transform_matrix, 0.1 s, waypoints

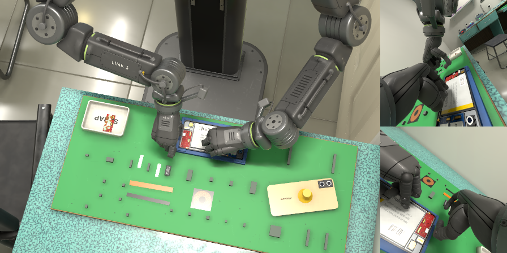R 445 30 51, 1 13 -99, 100 -2 1, 17, tips 14 19 90, 14 60 91, 5 37 62, -8 34 55, -18 33 50. L 423 111 46, 2 -38 -92, -30 88 -37, 0, tips 17 -37 67, 13 -47 106, 5 -36 63, -8 -34 55, -19 -33 50. Base. Camera 871 204 1462, -32 -10 -94, -22 98 -3
right matrix: 0.017 1.000 0.008 0.445 0.992 -0.018 0.125 0.030 0.125 0.006 -0.992 0.051; gripper: 0.017; thumb: 0.014 0.019 0.090; index: 0.014 0.060 0.091; middle: 0.005 0.037 0.062; ring: -0.008 0.034 0.055; little: -0.018 0.033 0.050
left matrix: -0.955 -0.296 0.021 0.423 -0.281 0.880 -0.384 0.111 0.095 -0.372 -0.923 0.046; gripper: 0.000; thumb: 0.017 -0.037 0.067; index: 0.013 -0.047 0.106; middle: 0.005 -0.036 0.063; ring: -0.008 -0.034 0.055; little: -0.019 -0.033 0.050
base: 0.000 0.000 0.000

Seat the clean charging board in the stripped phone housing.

right matrix: 0.024 1.000 -0.003 0.501 0.991 -0.024 0.129 0.018 0.129 -0.006 -0.992 0.049; thumb: 0.014 0.018 0.090; middle: 0.006 0.036 0.062; ring: -0.008 0.035 0.054; little: -0.017 0.033 0.049
left matrix: -0.953 -0.303 0.026 0.443 -0.289 0.874 -0.391 0.109 0.096 -0.380 -0.920 0.036; thumb: 0.019 -0.038 0.068; index: 0.014 -0.041 0.105; little: -0.019 -0.032 0.051
